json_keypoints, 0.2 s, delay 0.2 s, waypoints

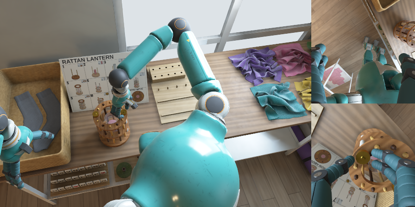R 361 -98 229, 0 0 -100, -5 100 0, 30, tips 0 -24 145, 12 23 147, -12 23 146. L 327 273 496, 0 -1 -100, 27 -96 1, 126, tips 0 75 145, 12 -74 147, -12 -74 147. Base. Camera -57 245 1162, 30 -42 -85, -78 -63 4
{"right": {"points": [360.6, -98.4, 348.8, 362.3, -122.9, 228.7, 360.0, -73.1, 228.9], "thumb": [0.0, -24.0, 145.1], "index": [11.5, 22.8, 147.2], "middle": [-11.5, 23.1, 146.3]}, "left": {"points": [326.8, 274.1, 616.2, 347.0, 203.1, 496.7, 307.2, 343.7, 495.8], "thumb": [0.0, 75.1, 145.4], "index": [11.5, -74.1, 146.5], "middle": [-11.5, -74.1, 146.5]}, "base": [0.0, 0.0, 0.000]}

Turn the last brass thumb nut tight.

{"right": {"points": [361.3, -97.8, 345.4, 368.3, -121.8, 225.4, 353.9, -74.3, 225.3], "thumb": [0.0, -23.2, 145.1], "index": [11.5, 22.2, 147.1], "middle": [-11.5, 23.2, 146.2]}, "left": {"points": [326.8, 273.8, 616.2, 346.8, 202.8, 496.7, 307.0, 343.4, 495.7]}}
